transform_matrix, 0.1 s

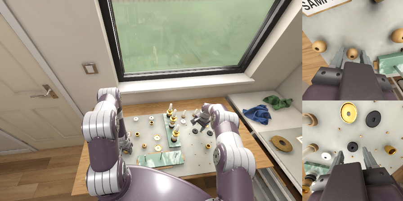R 590 -156 76, 0 0 -100, -59 -81 0, 60. L 269 291 30, -1 0 -100, 0 -100 0, 51. Base. Camera 19 26 905, 64 22 -74, 32 -95 0
right matrix: 0.807 -0.591 -0.003 0.590 -0.591 -0.807 0.003 -0.156 -0.004 0.000 -1.000 0.076; gripper: 0.060
left matrix: 1.000 0.000 -0.007 0.269 0.000 -1.000 -0.003 0.291 -0.007 0.003 -1.000 0.030; gripper: 0.051
base: 0.000 0.000 0.000

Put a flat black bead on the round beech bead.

right matrix: 0.807 -0.591 -0.004 0.590 -0.591 -0.807 0.003 -0.156 -0.005 0.000 -1.000 0.076
left gripper: 0.011
